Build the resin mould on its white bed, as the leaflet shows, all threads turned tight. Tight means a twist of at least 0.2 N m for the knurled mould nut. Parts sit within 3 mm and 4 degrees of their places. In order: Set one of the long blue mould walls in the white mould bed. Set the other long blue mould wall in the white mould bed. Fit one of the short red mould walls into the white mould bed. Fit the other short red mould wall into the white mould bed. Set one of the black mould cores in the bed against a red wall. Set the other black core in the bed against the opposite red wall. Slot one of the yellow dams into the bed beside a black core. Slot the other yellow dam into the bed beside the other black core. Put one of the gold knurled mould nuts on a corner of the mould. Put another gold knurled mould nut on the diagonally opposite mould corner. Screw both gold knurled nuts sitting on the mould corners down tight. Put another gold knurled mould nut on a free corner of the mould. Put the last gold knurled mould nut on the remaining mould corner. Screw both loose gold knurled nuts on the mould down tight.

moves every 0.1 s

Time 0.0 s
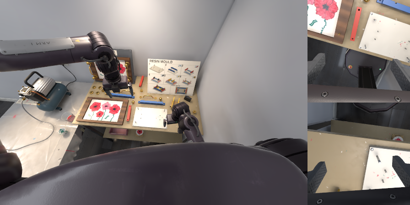C558 R528668305500600500401500488110e554621219 L449623334500600500599500512110e396531287

R500499499500500500460 L500499499
R500500499500500500460 L497505498
R501500499500500500460 L492514497
L486524496
R500499499500500500460 L480534496
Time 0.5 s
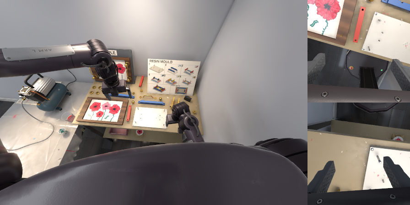C558 R528668305500600500401500488073e554621219 L444631333500600500599500512110e394535287

R499499499500500500460 L477539496
R500499499500500500460 L476540495e491517496
L476540495e494516497
L476540495
L478538495
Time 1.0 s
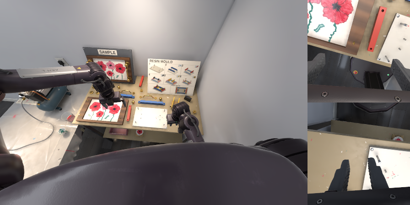C558 R528668305500600500401500488030e554621219 L431653331500600499599500512110e389544285

R500500499 L479535495
L483529496
L489520497
L494510499
L498503499
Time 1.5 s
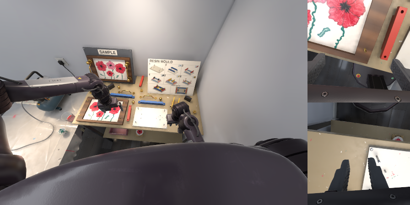C558 R528668305500600500401500488030e554621219 L424665330500600500599500512110e387552283

hold
hold
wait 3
R501499498 L502498498
R502499498
hold
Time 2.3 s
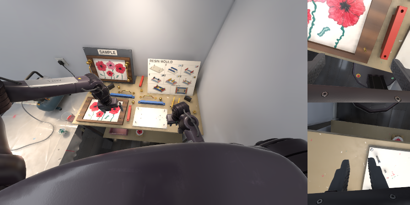C558 R528668305500600500401500488030e554621219 L424665330500600500599500512110e387552283

hold
hold
B502502500
L501499499 B506509499
B512518498
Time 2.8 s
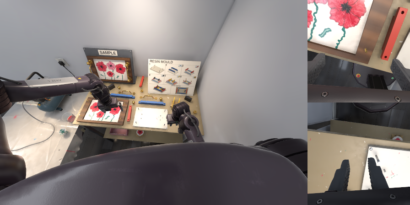C558 R528668305500600500401500488030e553621219 L424665330500600500599500512110e386552284

B519527498
B525535498
B529542497
B533547496
B535550495
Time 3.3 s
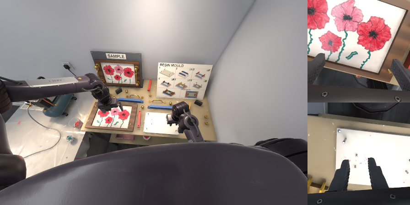C558 R528668306500600500401500488030e554621219 L424665330500600500599500512110e387552283

B537552495
B538553495
B538553496
B536551496
B533548496
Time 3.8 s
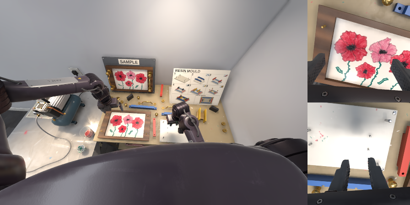C558 R528668305500600500401500488030e558621217 L425665330500600500599500512110e390551281

B530544496
B526537497
B521529498
B515522498
B509513499
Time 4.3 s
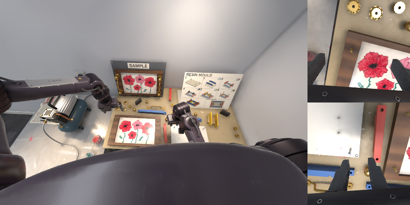C558 R529668304500600500401500488030e556621217 L425665329500600500599500512110e389551282

hold
hold
hold
hold
hold
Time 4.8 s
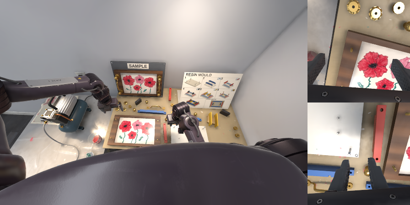C558 R528668305500600500401500488030e553621219 L424665330500600500599500512110e386551283

hold
R499499500
R499497503502498500500
R497495509505494500500 L502498498
R494492516508489499500
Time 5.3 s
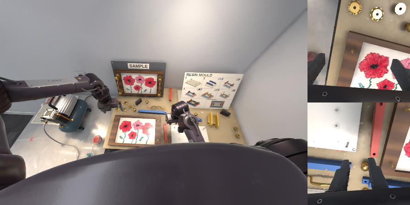C558 R527667307500600503401501484030e555621220 L424665330500600500599500512110e387551283

R489488522510485499500
R484484527512482498500
R480481530515478497500
R478479531517474496500
R475478529518471496500
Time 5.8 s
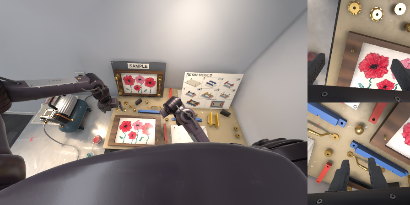C558 R516657324499595531418517446030e565622232 L425665330500600500599500512110e387551283

R473478526518468494500
R472478521518466492500
R474482516518464490500e533485539 L501499499
R478488510517462488500e534480538
R485494503515461486500e533476537
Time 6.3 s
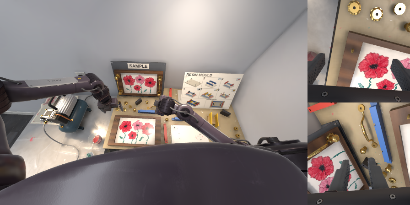C558 R503648334486582556474551418030e584615253 L425665330500600500599500512110e387551283

R493501497512462484500e533471535
R504509493509463482500e533465531
R518516490507464481500e533459526
R532521488503467480500e533457520
R545524486500470479500e530456514
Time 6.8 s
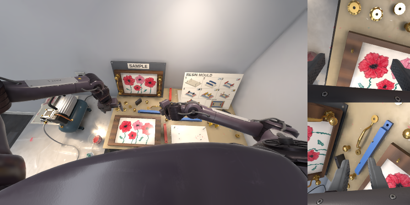C558 R511656330478582553548556432030e603595269 L425665330500600500599500512110e387551282

R556524485497474479500e528454508
R565522482494478480500e526453503
R572518479492481482500e524453495
R574513476490485484500e521458488
R572509473489489486500e517463484
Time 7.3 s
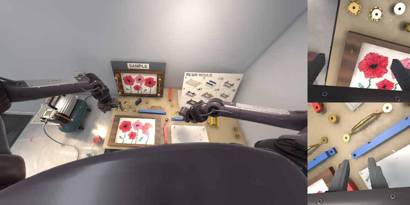C558 R549666318492594534584525452030e617569267 L424665329500600500599500512110e386551282

R569506469488492489500e514466480
R563502466488495491500e511470478
R554499465488497494500
R545498465489499496500
R537498466490500498500
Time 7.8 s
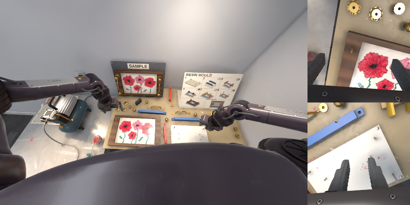C558 R579667300502599513589504455030e623553253 L424665330500600500599500512110e386552283

R528498468491501499500
R521498471492501500500
R514498476494501501500
R509498482495501501500
R505498487497501501500
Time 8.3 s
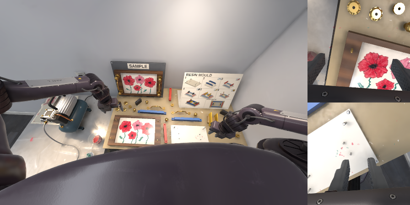C558 R588666288500600501588500453030e624546245 L424665330500600500599500512110e386552283

R503499493
R500499496
Re500510495
Re501510496
Re501510496
Re501510496
Re501510496
Re501510496
R498499499
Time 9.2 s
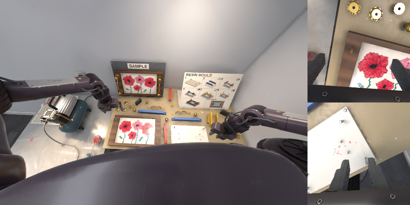C558 R589666286500600500588500453030e624545244 L424665330500600500599500512110e386552283

hold
Re500510496
Re500510496
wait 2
R489501505499504500500 L499499499500500500460
R477502512499508500500 L499499499500500500460
R465503519500512500500 L499500499500500500460
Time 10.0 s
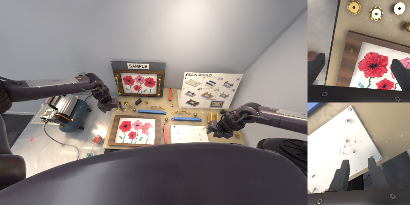C558 R583666289500600499585500448030e624549249 L424665330500600500599500512110e386552283

R457505523500515500500
R453505525500516500500 L499500499
R453505526500516499500 L499499499500500500460
R454505525500516499500 L500499498500500500460
R454505524500516500500 L500499498500500500464
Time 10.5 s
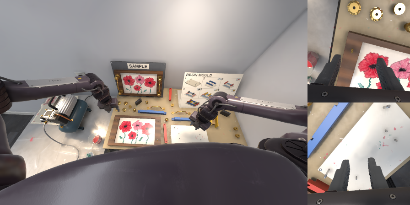C558 R559670303500600499566499425030e617566270 L424665330500600500599500512051e387552283

R453505525501516500500e469526541
R453505524500516500500e465523540
R454505524500517500500
R454505525500517500500
R454505525500516500500
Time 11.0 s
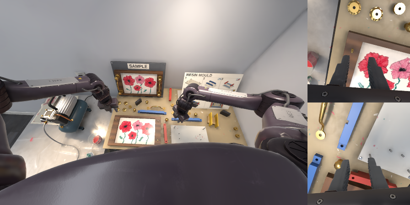C558 R534673317500600499540499408030e598579290 L424665329500600500599500512030e387551283

R454504525501516500500
R454505525501516500500e453508527
R454505525500516500500e450501527
R455504525500516500500
R456505524501516500500
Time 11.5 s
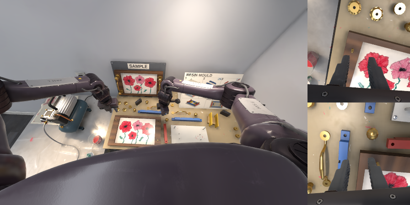C558 R509676332500600499510499401030e573583303 L425665329500600500599500512030e387551282

R459510522501515500500
R465515519500512500500
R479518511500507500500
R493517504501503500500
R501511500
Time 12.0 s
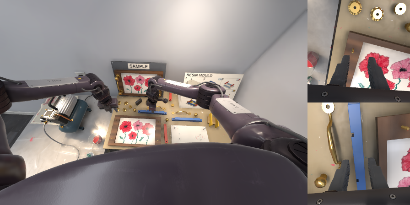C558 R494684341500600499492499400030e553587305 L425665329500600500599500512030e388551282

L502499499
hold
hold
hold
hold
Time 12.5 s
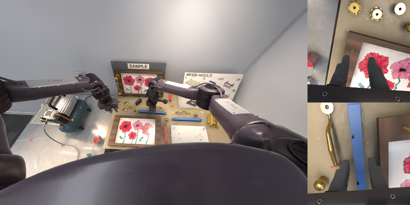C558 R494685341500600500492500400030e553588305 L425665329500600500599500512030e387552282

hold
R503499499
hold
hold
hold
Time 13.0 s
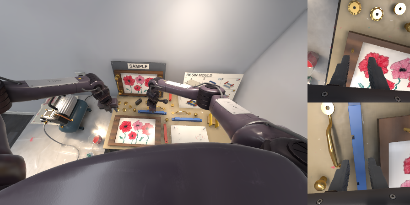C558 R494685341500600500492500400030e553588305 L425665329500600500599500512030e387552282

R500509498
R500518498
R500520498
R501517498
R502510499
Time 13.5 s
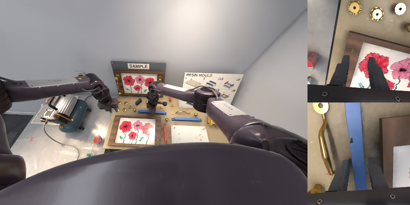C558 R494694341500600499492499400030e549591303 L425665329500600500599500512030e387552282

hold
hold
R501499498500500501470
hold
hold
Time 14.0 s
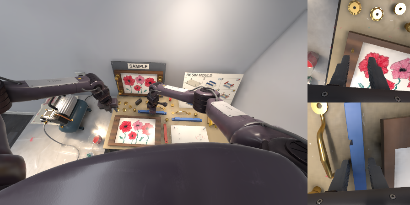C558 R494694341499600500492499400029e549591303 L425665329500600500599500512030e387552282

hold
hold
hold
R501497499
R501488499
R501478499
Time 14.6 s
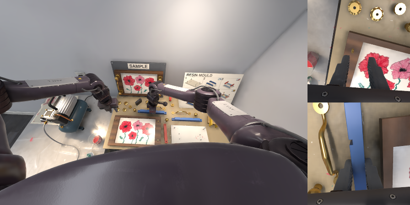C558 R494691341499600500492499400019e550590303 L425665329500600499599500512030e387552282

R501476499
R501479499
R502487499
hold
hold
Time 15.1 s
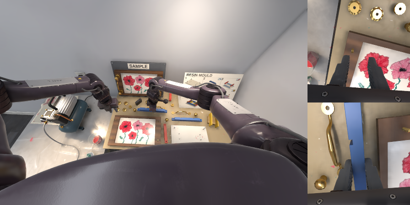C558 R494684341500600499492499400019e554588305 L425665329500600500599500512030e387552282

R500499499
hold
hold
R504487496501499500500
R509477493501497499500
R523478488500491499500e526489503
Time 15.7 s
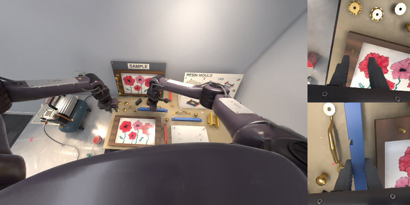C558 R496680340500600501494501400019e558586305 L425665329500600500599500512030e387552282

R535486481500484500500e538490499
R542493478500482500500
R542498477500482500500
R541500477499481500500
R541500478499481500500
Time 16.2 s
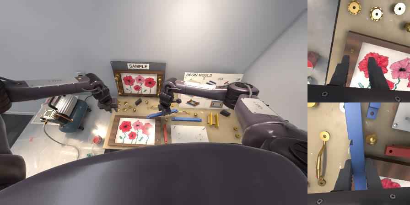C558 R516676329500600501527500404019e580582301 L424665329500600500599500512030e387551282

R540500478500482500500
R540500478500482500500
R541500477500482500500
R541500478500482500500
R540500478500481500500
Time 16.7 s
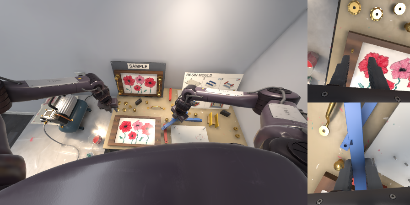C558 R538676317500600501558500419019e600576289 L424665329500600500599500512030e387552282

R539499478500482500500
R538499479500483499500
R536500480500483499500
R527500485500487500500
R517499490500489500500
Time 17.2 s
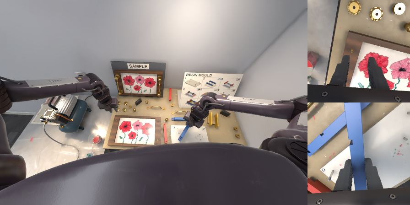C558 R557677307500600501580500441019e613568276 L424665330500600500599500512030e387552283

R508499495500476500500
R502499498499462500500e499496504
R500499499500455500500
R499499500500454500500
R500499498500454499500
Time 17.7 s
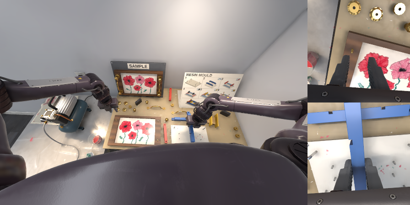C558 R560676305500600500600500504019e614566275 L424665330500600499599500512030e387552283

R500499498500454500500
R500499499500454500500
R500499499500454500500e497497506
R499499499500454500500
R499499500500454500500
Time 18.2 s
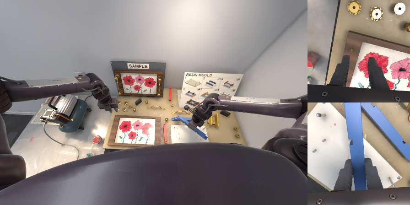C558 R559676305500600500561500579019e614564276 L424665330500600500599500512030e387551283

R499499499500454500500
R500499498500457500500
R500502498500473500500
R500505499
R500504499
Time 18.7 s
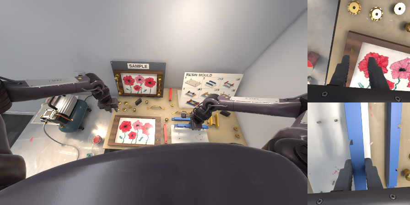C558 R560678305500600500506500600019e613564277 L424665330500600500599500512030e387551283

hold
R499499499
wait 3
R499499499
hold
R499499499
R499499498500499500500
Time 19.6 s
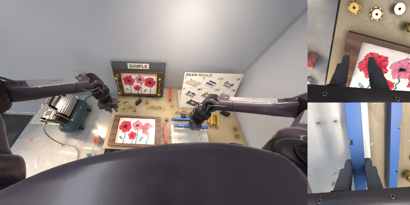C558 R559678305500600500507500600019e613564277 L424665330500600500599500512030e387551283

hold
hold
R501505500
R501510501
R501514500500499500500
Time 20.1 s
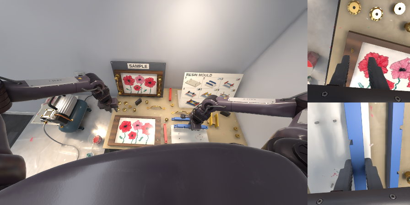C558 R559681306500600500506500600019e613565278 L424665330500600500599500512030e387551283

R500515500e493505509
R499516499
R500515499
R500515498
R500512498
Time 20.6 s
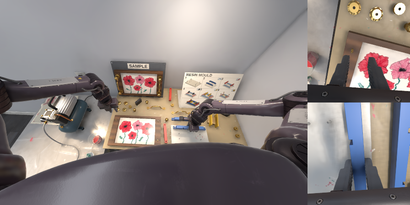C558 R560690306500600500505500600019e610569281 L424665330500600500599500512030e387551283

R500506498
hold
R500501499
hold
R500501499500500500510
R500501499500500500509
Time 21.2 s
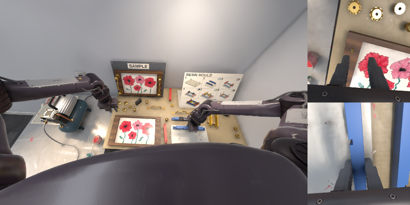C558 R560691306500600500505500600019e609570282 L424665330500600500599500512030e387552283

hold
hold
R500498499
R500486498
R500474501
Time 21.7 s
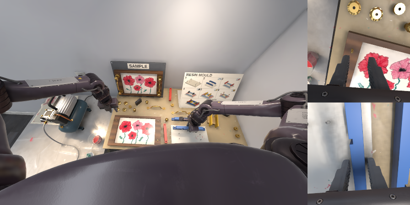C558 R560689305500600500505500600028e610569281 L424665329500600499599500512030e387551282

R499469515
R499472529
R499487539
R498505541
R498515527
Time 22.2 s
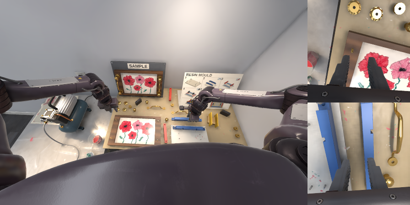C558 R559681322500600500505500600028e607566286 L424665330500600500599500512030e387552283

R499516511
R501510501
hold
hold
hold
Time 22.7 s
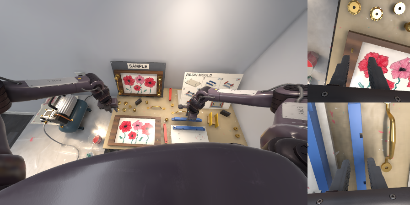C558 R559685325500600500505500600028e605569288 L424665329500600500599500512030e386551283

hold
hold
hold
R499499499
hold
